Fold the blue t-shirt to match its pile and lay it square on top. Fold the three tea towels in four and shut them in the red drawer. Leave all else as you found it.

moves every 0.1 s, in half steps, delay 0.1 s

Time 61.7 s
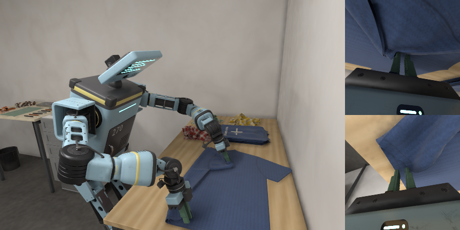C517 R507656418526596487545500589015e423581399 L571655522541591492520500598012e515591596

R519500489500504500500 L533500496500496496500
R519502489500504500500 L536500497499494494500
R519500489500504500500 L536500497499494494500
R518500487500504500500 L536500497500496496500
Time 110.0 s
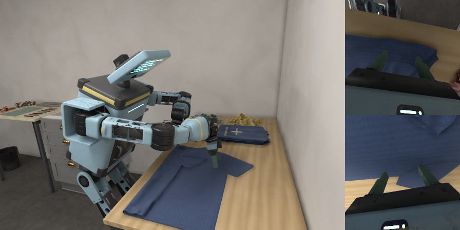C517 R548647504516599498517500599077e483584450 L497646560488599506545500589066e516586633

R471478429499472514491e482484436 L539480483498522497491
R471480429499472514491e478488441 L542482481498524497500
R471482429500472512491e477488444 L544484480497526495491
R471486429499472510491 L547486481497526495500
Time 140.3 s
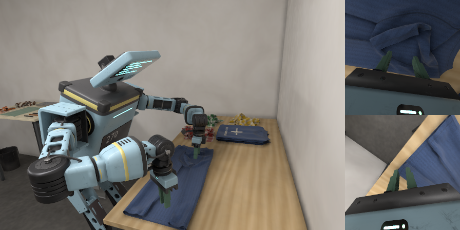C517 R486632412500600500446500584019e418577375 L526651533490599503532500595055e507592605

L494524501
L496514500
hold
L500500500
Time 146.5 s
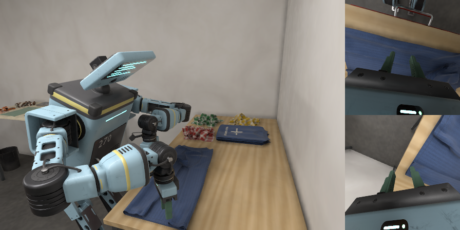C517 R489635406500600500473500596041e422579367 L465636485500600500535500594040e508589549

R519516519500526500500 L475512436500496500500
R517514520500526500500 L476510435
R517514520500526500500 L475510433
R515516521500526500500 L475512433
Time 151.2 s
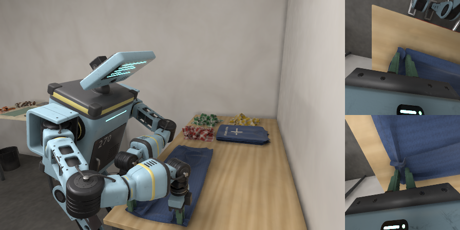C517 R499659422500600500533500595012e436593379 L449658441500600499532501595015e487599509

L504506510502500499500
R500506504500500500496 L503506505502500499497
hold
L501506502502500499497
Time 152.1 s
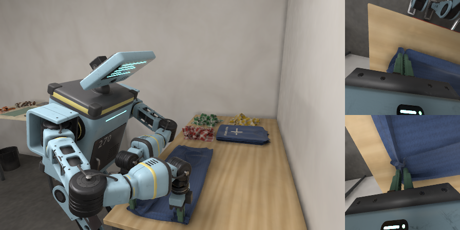C517 R499659424500600499533500595008e437593380 L449658442500600499532501595002e487599510

R500506500503500501497
hold
R500506500500500500497
hold
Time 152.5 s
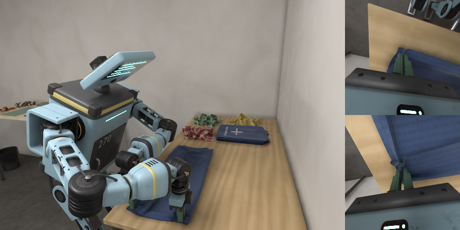C517 R499659424500600501532499595008e437593379 L449658442500600499532501595002e487599510

R501500502500502500497 L502498503
R500488504 L503486505
R501476506498500501497 L504478507
R501470506498500501497 L502472508
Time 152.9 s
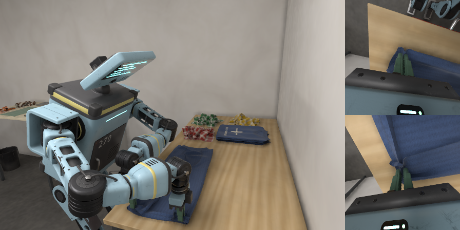C517 R500657424500600500533500594008e437592379 L450656443500600500532500595002e488598510

R502470508500500500497 L501472506501500502500
R501472506 L502472503
R501470506 L503472505
R501470506498500501497 L501472506500502500500
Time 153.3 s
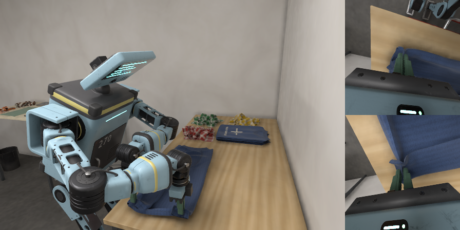C517 R500650425500600500533500594007e438589379 L450650444500600500532500595002e490595511

R501478506 L500478504
hold
hold
hold
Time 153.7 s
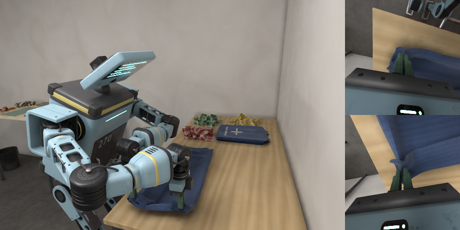C517 R500646426500600499533501594007e439588380 L450646445500600500533500594002e490594511

hold
R500500500
hold
hold
R500500500500500500497
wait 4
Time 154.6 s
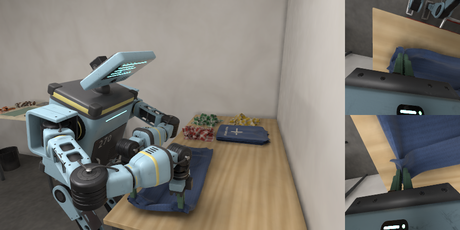C517 R500646426500600499533501594006e439588380 L450646445500600500533500594002e490594511

hold
R500500500500500500500
R500500500
hold
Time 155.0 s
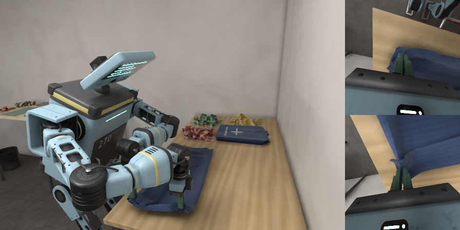C517 R500646426500600499533501594006e439588380 L450646445500600500533500594002e490594511

hold
hold
hold
hold
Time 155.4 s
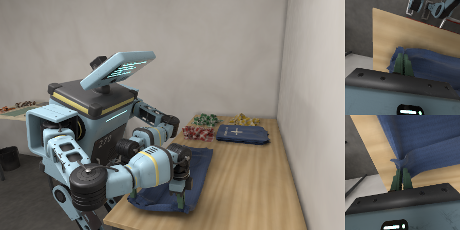C517 R500646426500600499533501594006e439588380 L450646445500600500533500594002e490594511

hold
hold
hold
hold
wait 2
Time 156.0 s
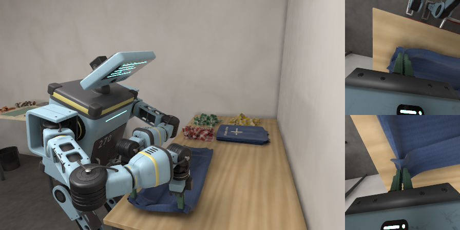C517 R500646426500600499533501594006e439588380 L450646445500600500533500594002e490594511

hold
hold
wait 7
R504474507 L504474510
R507448515e512472504 L506448517e515470509
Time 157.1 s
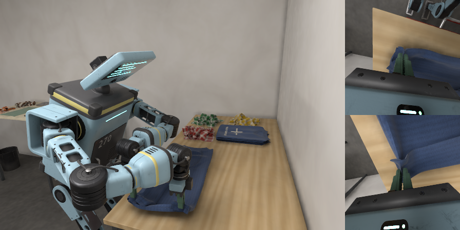C517 R501644427500600499533501594006e440587380 L451644445500600500533500594002e491593512

R508440521503500501500e517466508 L509440523
R507444524 L507444524
R508446525 L508448525e519468516
R511448529 L509448527500498500500e523448519
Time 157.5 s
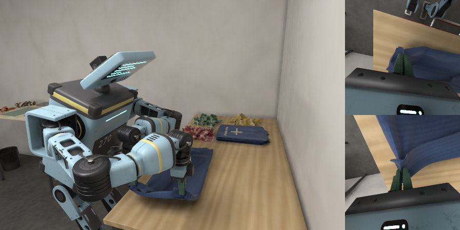C517 R502631432500600501533500594006e443581382 L453632451500600500533500594002e495586515

R513452529 L512450530e522452521
R513454532 L511454533e519468524
R514456534 L512458535e518468526
R513458537 L513458537e520450532
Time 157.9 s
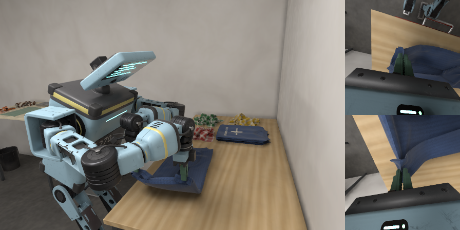C517 R505621439500600500533500594006e449576387 L455621458500600499532501595002e500577521

R515460540 L515460540e520454537
R515462544 L515462544
R518466548 L518466548
R519464550 L519466550e518466548
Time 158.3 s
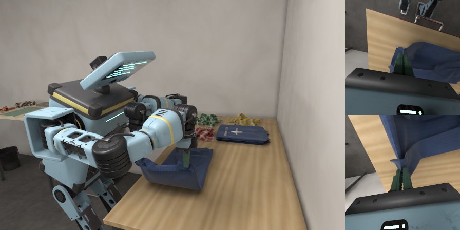C517 R509613448500600500533500594006e455571395 L459613467500600499532501595002e504570529

R519466554 L518468552e516454553
R518472552 L517472551e513466553
R510484531 L510484531
hold
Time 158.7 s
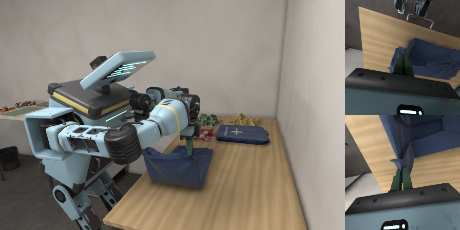C517 R512607459500600500533500594006e460567404 L462607477500600499532501595002e507563540

R501502497
hold
hold
B500502500
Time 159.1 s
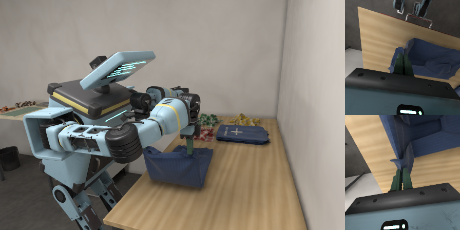C517 R512607458500600501533500594006e460567404 L462607477500600500532500595002e507563539

B500505500
B500509500
B500513500
B501516500
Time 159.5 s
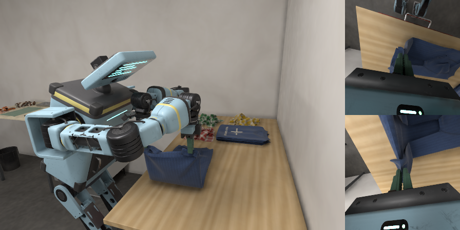C517 R513607461500600501533499594006e461567406 L463607480500600500532500595002e508563541

B501519500
B501523500
B500526500
B500528500
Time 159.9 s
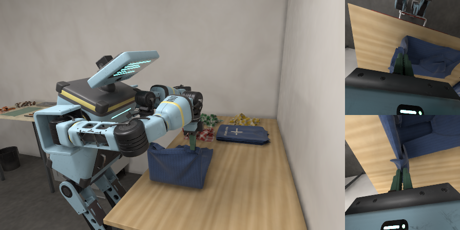C517 R517607469500600501533499594006e464567414 L467607488500600500532500595002e511563549

B501530500
B501533500
B501535500
B501536500
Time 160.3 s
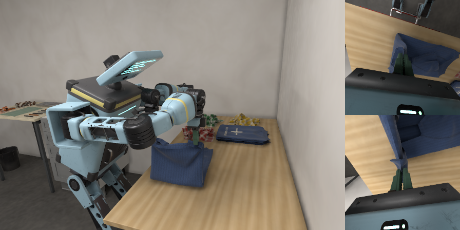C517 R522607482500600501533500594006e468567426 L471607501500600500532500595002e516563562

B501536500
B501537500
B501538500
B501538500
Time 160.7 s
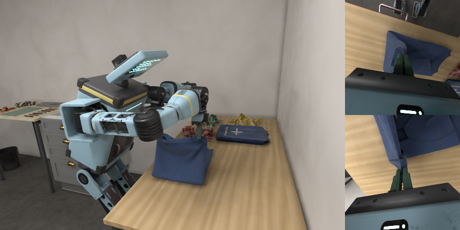C517 R528607500500600501533500594006e476567446 L478607519500600500532500595002e523563581

B501537500
B501536500
B501535500
B501533500
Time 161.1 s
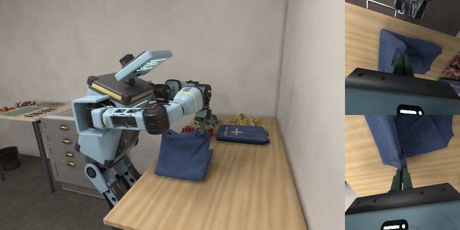C517 R533607513500600500533500594006e480567457 L483607532500600500532500595002e527563593

B501531500
B501529500
B500527500
B500524500
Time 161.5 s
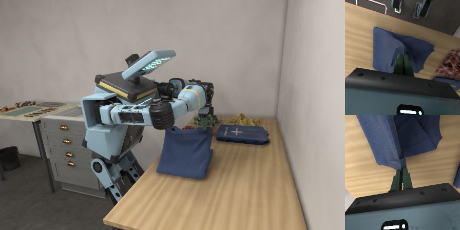C517 R539607528500600500533500594006e486567473 L488607546500600500532500595002e533563609

B501521500
B501518500
B500514500
B500510500
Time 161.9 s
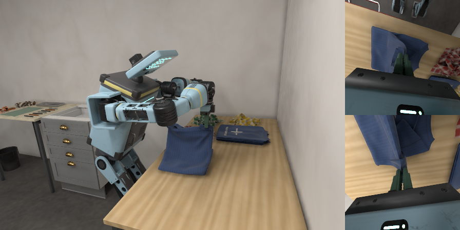C517 R542607535500600500533500594006e489567481 L491607554500600500532500595002e536563616

B500506500
B500503500
hold
hold
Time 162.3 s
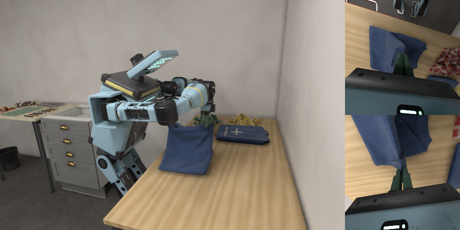C517 R542607537500600500533500594006e489567482 L492607556500600500532500595002e537563618

hold
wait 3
R501502502 L501502502
R504514514498500501500 L506514513497500502500
R508528528494500501500 L509528527492500502500
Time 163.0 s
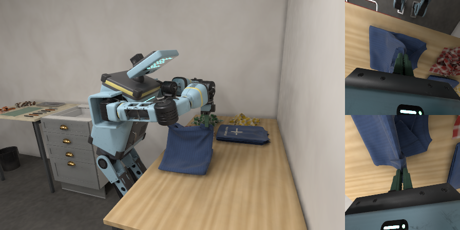C517 R542607537500600500533500594006e490567482 L492607556500600500532500595002e537563618

R511534533492500502500 L513534532492500502500
R510534531492500502500 L512534530492500502500
R508534528493500500500 L511534526492500502500
R508536525493500500500 L510534524490500504500
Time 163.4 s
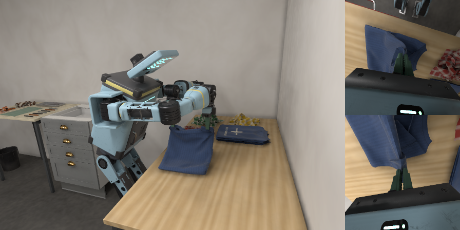C517 R544615544498600495533506594006e494570492 L494615563498600493532507594002e540571631

R508538525492500502500 L510536524490502504500
R508536525492500502500 L509536523490502504500
R508536521492500502500 L508536521490500504500
R507538519492500502500 L507538519490500504500
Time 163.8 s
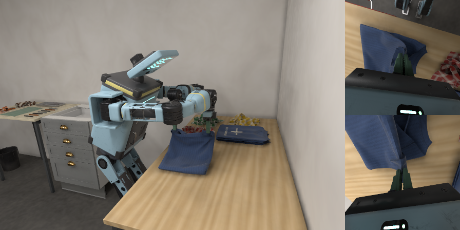C517 R546622549496599490532511594006e496573498 L496622567495599487533514593002e540576639

R507540519490500504500 L509538518490500504500
R507538519489500502500 L509538518489500502500
R505538516489500502500 L506540517489500502500
R504540514492500502500e506510536 L505540516490500504500
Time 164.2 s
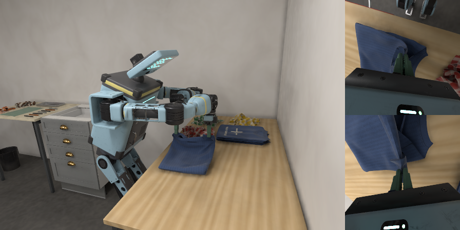C517 R547631553494598483532518593006e498576506 L498630571493598479532522592002e539584651

R505542511492500502500 L506540513490500504500
R504542510492500502500 L505542509490500504500
R504546510494500501500 L505546509492500502500
R504546507494500501500 L504548507494500501500e487522529
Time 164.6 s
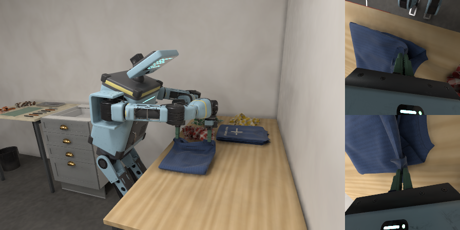C517 R548641556492597476532526591005e498581516 L499641574490595471531530590002e534593662

R503546505494500501500 L503550505494500501500
R500546504494500501500 L503546505
R501528502 L502528503498498501500
hold
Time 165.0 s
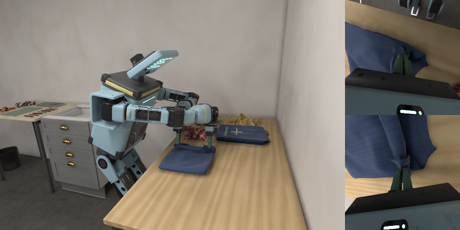C517 R548651558490595472531530590005e498586521 L500651575489594468531534589002e532597666

hold
hold
hold
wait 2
R500500500501500502519 L500500500498502501520
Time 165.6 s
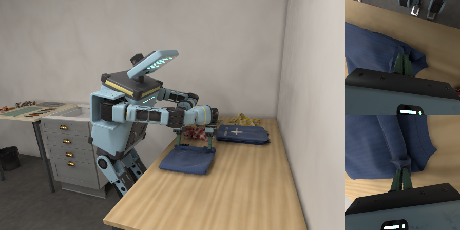C517 R549651557491595472531530590005e498586521 L500651575489594468530534589002e532597666

R500502500
hold
hold
R502498503 L502498503502500499500
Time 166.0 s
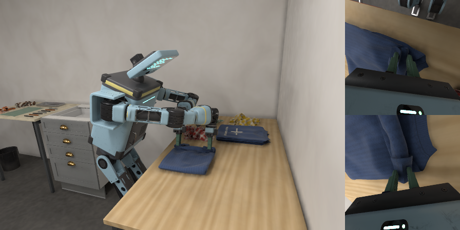C517 R549652558490596472531529590024e498586521 L500651575488594467531535589022e532597667

R502496508502500499500 L502498508
R505494516506500499500 L504494514503500498500
R508492521506500499500 L507492519505500497500
R506488522508500498500 L508488521508500498500
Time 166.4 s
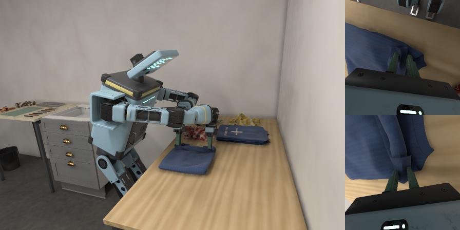C517 R550651560490596475531527591024e498586523 L501650578489595469532532589022e532596668

R505484520508500498500 L506486522508500498500
R508480516510500496500 L507480519510500496500
R507476519511500495500 L506474517511500495500
R505472511511500495500 L504472514512500497500
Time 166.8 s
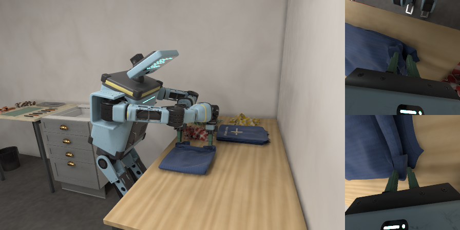C517 R551647564493598481532520593024e498584523 L503647582492597476532526591022e533592669

R500470504511500495500e504482472 L501470506512500497500
R498468497511500495500 L500468500514500496500
R497468488512500497500 L499468494514500496500
R493466481512500497500 L496466486513500494500e519468446
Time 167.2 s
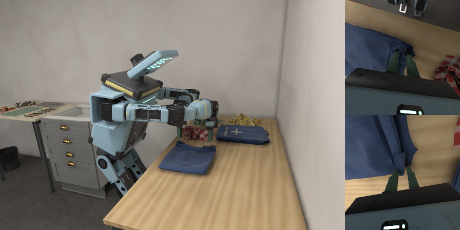C517 R551640565496599490533511594024e498581515 L503640584495599485533516593022e536587662

R491462473511500495500 L494462483515500493500
R488460465510500496500 L492460479516500495500
R489464462511500498500 L490462476516500495500
R493478476 L494476483
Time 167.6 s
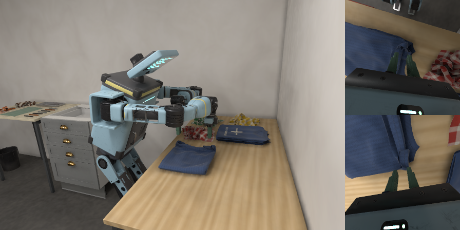C517 R549631558499600498533502595024e496578501 L501631580499600497533503594022e540579647

hold
R499500503
R501500502500500500500
R498500497500498500540 L501500497500502500540
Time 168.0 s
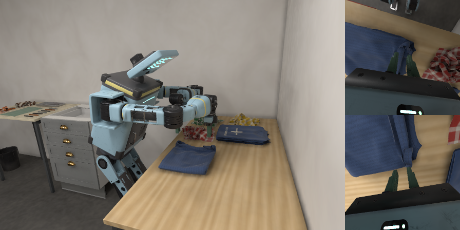C517 R548630557499600500533500595024e496578500 L501629578500600499533501594022e540578646

R490500483500488500540 L504500495503512501540
R481502472500476500540 L507500493503522501540
R477502467500470500540 L510502489500528500540
R476502468500470500540 L510502489500530500540
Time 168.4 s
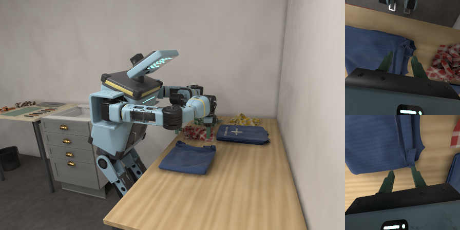C517 R546630553500600500524500597053e495578496 L502629577500600500542500591056e540578645

R477504470500472500540 L511502491500528500539
R477504470500472500529e484496463 L511502491500528500500
R475504471500472500500 L510504489500528500500
R475504471498470501500 L510504489500528500500
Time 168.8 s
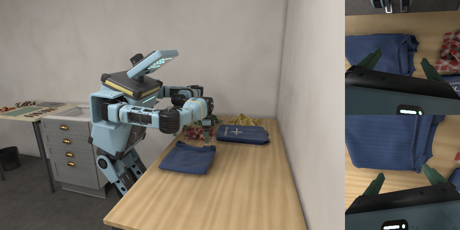C517 R540630545500600501498499600110e490579485 L505630575500600500563500578110e540578643

R476508472498470501500 L511504491500528500500
R477506474500472500500 L513504490500528500500
R475506475500472500500 L513504490502528499500
R474506473500472500500 L513504490502528499500
